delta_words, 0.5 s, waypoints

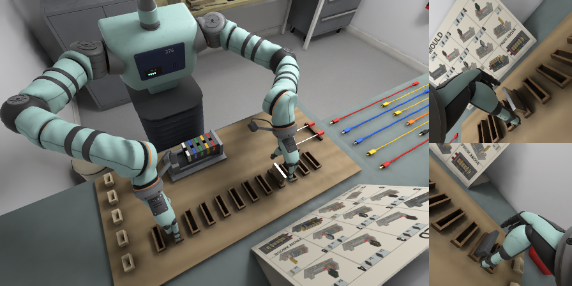R -114 554 156, 0 100 1, 45 1 -89, 53, tips 12 -5 104, 13 84 105, 5 37 62. L 200 559 315, -1 100 0, -45 0 89, 52, tips 12 6 105, 12 -82 106, 5 -36 62. Camera 646, 0 81 59, 100 1 0

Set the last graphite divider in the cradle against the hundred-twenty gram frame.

R right 2 down 26 tipaway 0 close 17t501508500i500491500m500500499 L right 0 open 1t500500500i500498500m500500500
